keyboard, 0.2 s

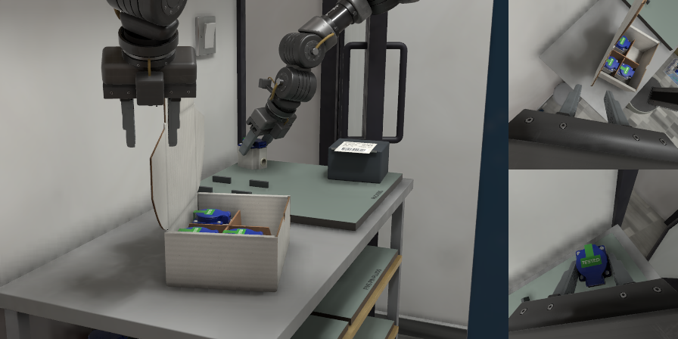R -2 358 1659, -45 78 43, 69 0 72, 53. L -134 178 900, -7 90 43, 99 1 14, 42. Base. Camera 424, 0 24 97, 100 0 0

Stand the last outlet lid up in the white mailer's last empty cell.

R> a1 r14 x6
